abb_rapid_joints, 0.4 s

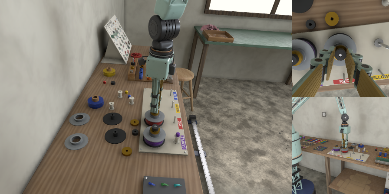R joints 58 46 118 0 16 -43, 386 -570 101, 0 0 -100, -26 -97 0, 26. Torso joints 228. Base. Camera 435 146 610, 0 -84 -55, -100 -4 6
MoveAbsJ [58.0,45.6,118.0,-0.2,16.3,-42.8], vmax, fine, tool0;
g_MoveTo 26.3;
Set_torso [227.7];
Set_base [0.0,0.0,0.0];

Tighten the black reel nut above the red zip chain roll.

MoveAbsJ [58.0,45.6,118.0,-0.2,16.3,-4.7], vmax, fine, tool0;
g_MoveTo 18.6;
